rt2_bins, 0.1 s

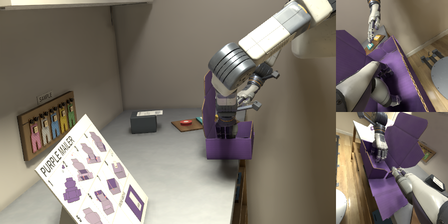R 304 -240 861, 1 23 -97, 73 66 16, 30, tips 56 103 74, 26 143 97, 4 153 102, -17 145 98, -40 123 85. L 353 22 819, 0 0 -100, -11 99 0, 62, tips 15 -8 124, 21 -85 125, 4 -85 126, -13 -86 122, -28 -88 109. Base. Camera 248 1558 1335, 21 -95 -23, -98 -19 -8

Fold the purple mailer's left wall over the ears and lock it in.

0 129 128 127 125 131 126 178 128 128 128 128 128 128 128 128 128 128 128 128 128 128 128 128 128 127 128 128 128 89 128 128 128 128 128 128 128 128 128 128 128 128 128 128 128 128 128 128
